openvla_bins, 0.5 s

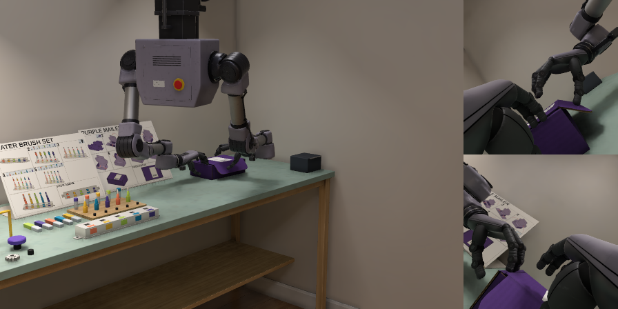R -40 28 2971, -67 62 40, -64 -76 12, 70, tips 15 5 125, 24 90 125, 5 91 125, -15 91 122, -37 90 109. L -140 63 2945, 52 58 62, -50 80 -33, 47, tips 15 -16 124, 23 -77 125, 5 -78 125, -14 -78 122, -35 -78 110. Base. Camera 693, 0 -98 -19

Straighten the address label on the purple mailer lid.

136 107 118 137 126 148 196 128 128 128 128 128 128 128 128 128 128 128 128 128 128 128 128 128 128 128 128 128 85 128 128 128 128 128 128 128 127 128 128 128 128 128 128 128 128 128 128
